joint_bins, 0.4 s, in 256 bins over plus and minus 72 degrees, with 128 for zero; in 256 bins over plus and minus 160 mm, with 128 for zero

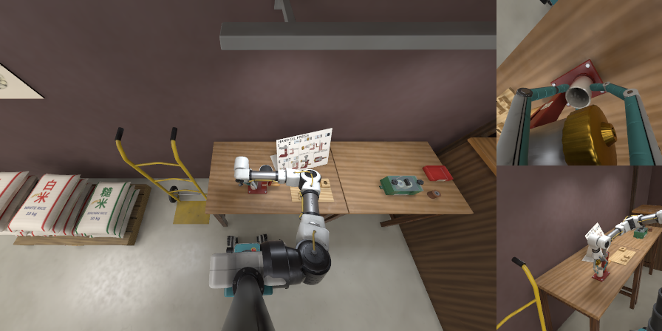R joints 68 23 -93 104 66 -100 57, 497 -64 74, -2 -27 -96, 90 42 -13, 48, tips 0 -29 199, 26 16 199, -27 15 199. Torso joints 458. Base. Camera 46 -8 1165, 48 -2 -88, -4 -100 0

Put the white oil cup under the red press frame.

127 128 127 127 127 129 128 48 128 128 128 128 128 128 128 128 128 128 128 128 128
